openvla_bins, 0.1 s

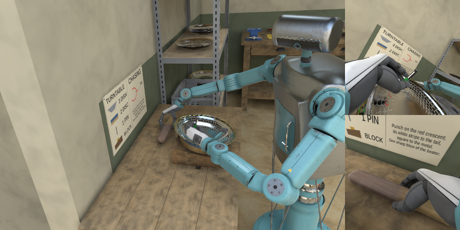R -29 68 1647, -5 100 -4, -97 -4 23, 43, tips 15 17 124, 23 74 125, 6 74 125. L 104 53 1286, 7 -31 95, 97 26 2, 6, tips 14 -34 123, 23 -55 125, 5 -55 124. Base. Camera 811, -6 -89 -44

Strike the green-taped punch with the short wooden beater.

127 119 124 128 128 128 75 128 128 128 128 128 128 128 128 128 128 128 128 128 128 128 0 128 128 128 128 128 128 128 128 128 128 128 128
